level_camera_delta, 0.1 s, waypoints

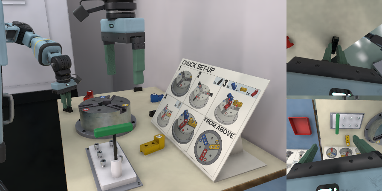R -48 113 513, 0 100 0, -58 0 81, 110. L -383 381 1044, 1 100 0, -55 0 -84, 16. Base. Camera 413, -1 31 95, 100 2 0

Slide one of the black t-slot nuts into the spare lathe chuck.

L500499500500498499484 B500500500
